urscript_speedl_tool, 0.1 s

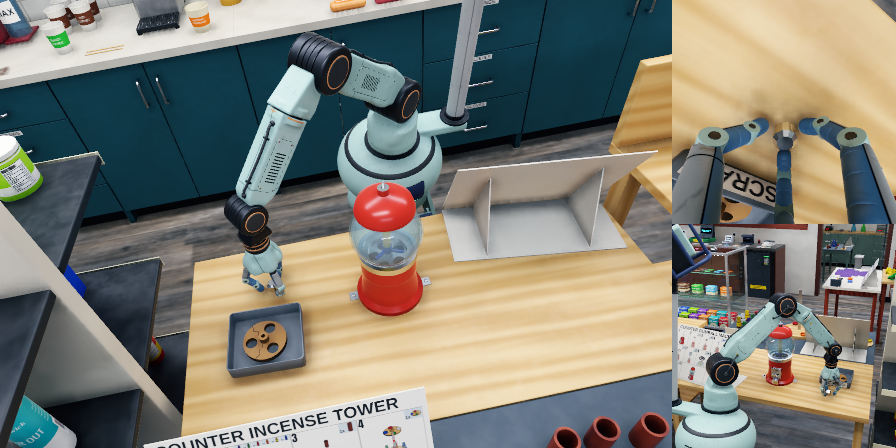R -274 922 730, 0 100 0, 99 0 15, 41, tips 0 -29 147, 24 14 146, -25 14 147. Base. Camera 939, -8 70 71, 99 12 0

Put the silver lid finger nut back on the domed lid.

speedl(in_tool([0.000, 0.000, 0.000, 0.00, 0.00, 0.00]), a=5)
rq_move(195)
set_thumb([0.000, 0.061, -0.001])
set_index([-0.039, -0.020, 0.000])
set_middle([0.041, -0.030, 0.000])
set_base([0.000, 0.000, 0.00])
